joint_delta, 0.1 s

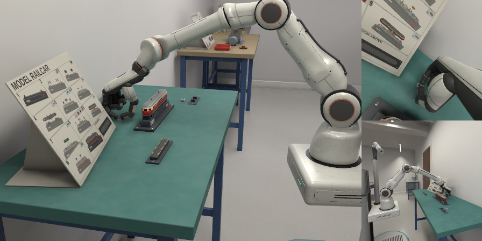R joints 15 34 81 2 34 -25, 795 -149 2, 0 0 -100, 99 -10 0, 0, tips 25 51 154, 26 79 156, 9 61 102, -14 57 91, -30 56 82. Torso joints 397. Base. Camera 486 1193 485, 6 -94 -34, -100 -6 0

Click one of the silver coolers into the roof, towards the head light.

R500494497494511501500t501506498i501494498m500500495r500500496l501501496 B500500500
